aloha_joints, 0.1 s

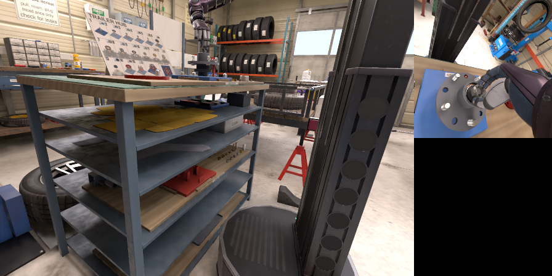R joints 83 44 -112 81 130 -69 -107, 440 -167 1006, -1 1 -100, -62 78 1, 27, tips 12 19 105, 20 59 105, 5 59 105, -8 34 56, -18 33 50. Torso joints 828. Base. Camera 131 707 891, 28 -91 -30, -95 -31 5
[1.455, 0.766, -1.948, 1.413, 2.265, -1.208, -1.868, 0.34, 0.012, 0.019, 0.105, 0.020, 0.059, 0.105, 0.005, 0.059, 0.105, -0.008, 0.034, 0.056, -0.018, 0.033, 0.050, 0.828, 0.000, 0.000, 0.000]

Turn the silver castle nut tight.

[1.474, 0.799, -1.985, 1.458, 2.279, -1.116, -1.788, 0.26, 0.012, 0.023, 0.104, 0.020, 0.057, 0.105, 0.005, 0.057, 0.105, -0.008, 0.034, 0.056, -0.018, 0.033, 0.050, 0.830, 0.000, 0.000, 0.000]
